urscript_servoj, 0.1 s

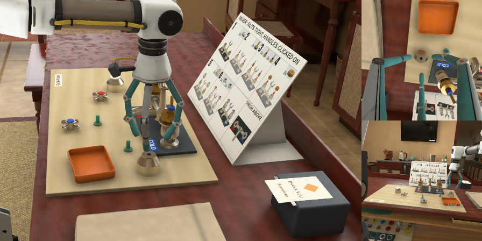R joints 48 55 -48 64 -113 85 117, 569 -468 95, 0 0 -100, 45 90 0, 65, tips 0 -38 199, 33 20 199, -34 19 199. Torso joints 435. Base. Camera 297 -1375 626, 31 83 -45, 94 -33 6
servoj([0.8431, 0.9635, -0.8306, 1.1131, -1.9724, 1.4842, 2.0477])
rq_move(161)
set_thumb([0.000, -0.038, 0.199])
set_index([0.033, 0.020, 0.199])
set_middle([-0.034, 0.019, 0.199])
set_torso([0.435])
set_base([0.000, 0.000, 0.0000])

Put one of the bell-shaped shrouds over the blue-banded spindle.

servoj([0.8267, 0.9530, -0.8493, 1.0813, -1.9678, 1.4411, 1.8501])
rq_move(160)
set_thumb([0.000, -0.039, 0.199])
set_index([0.034, 0.020, 0.199])
set_middle([-0.034, 0.020, 0.199])
set_base([0.000, 0.000, -0.0002])
